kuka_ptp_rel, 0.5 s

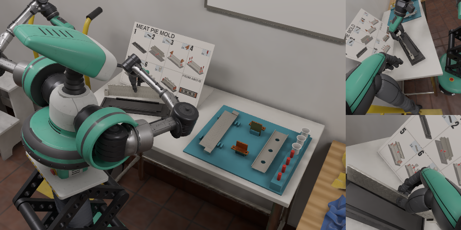R joints 87 5 -78 102 50 -80 53, 422 185 92, 0 2 -100, 76 64 1, 0, tips 15 37 125, 24 52 126, 6 53 124, -10 43 56, -22 42 51. L joints 107 117 -70 105 134 -105 -43, 245 462 228, -19 -15 -97, -62 78 0, 96, tips 15 12 123, 21 -106 124, 4 -106 125, -13 -107 122, -28 -104 102. Torso joints 215. Base. Camera -377 -1020 1105, 50 59 -63, 77 -63 2

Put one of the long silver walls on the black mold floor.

R: PTP_REL {A1 -0.53, A2 -0.26, A3 -0.43, A4 -0.39, A5 -0.68, A6 0.32, A7 0.54}
R: GRIP(0.0)
L: PTP_REL {A1 -0.01, A2 0.00, A3 -0.09, A4 -0.17, A5 -0.02, A6 -0.04, A7 -0.18}
